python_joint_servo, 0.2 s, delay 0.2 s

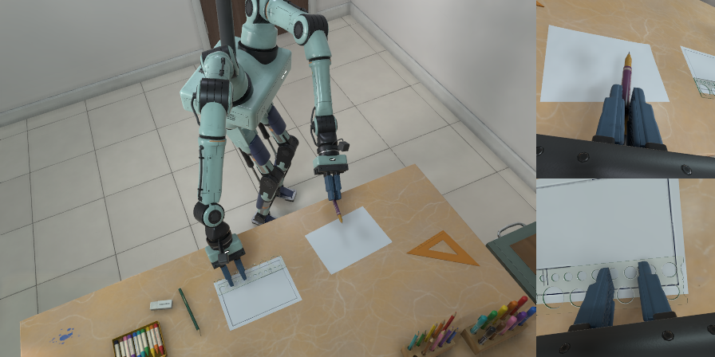R joints 54 42 -22 80 61 25 104, 239 -717 769, 35 -30 -89, -65 -76 0, 29. L joints -40 80 2 70 153 19 11, 424 -392 821, 40 -79 -46, -81 -54 22, 10. Torso joints 328. Camera 626 -1130 1882, -31 54 -78, 92 39 -10
right.servo_j([0.934, 0.738, -0.383, 1.390, 1.070, 0.443, 1.811])
right.gripper.move(0.029)
left.servo_j([-0.703, 1.401, 0.038, 1.218, 2.675, 0.328, 0.198])
left.gripper.move(0.010)
torso.move(0.328)

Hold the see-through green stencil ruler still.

right.servo_j([0.937, 0.743, -0.382, 1.388, 1.070, 0.444, 1.811])
left.servo_j([-0.848, 1.657, -0.210, 0.781, 2.678, 0.176, 0.346])
left.gripper.move(0.000)
